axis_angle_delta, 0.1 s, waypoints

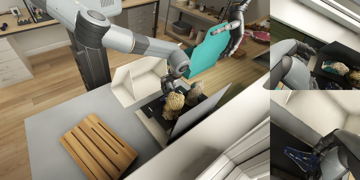R 508 127 100, 42 0 -91, -87 27 -41, 30, tips 17 23 123, 26 71 125, 6 69 124, -14 42 57. L 582 310 354, -21 -80 -56, -69 -29 67, 96, tips 17 13 122, 29 -106 123, 6 -107 125, -18 -107 121. Base. Camera 755 -336 665, -51 45 -73, 66 75 0

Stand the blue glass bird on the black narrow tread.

right position: 0.0 0.0 0.0; gripper: 3.2; thumb: 0.0 -0.1 0.0; index: 0.0 0.1 0.0; middle: 0.0 0.1 0.0; ring: 0.0 0.0 0.0
left position: -0.1 0.0 0.1; rotation: -0.47 0.05 -0.88 0.7; gripper: 9.6; thumb: 0.0 0.0 0.0; index: 0.0 -0.1 0.0; ring: 0.0 0.0 0.0
base: 0.0 0.0 0.0
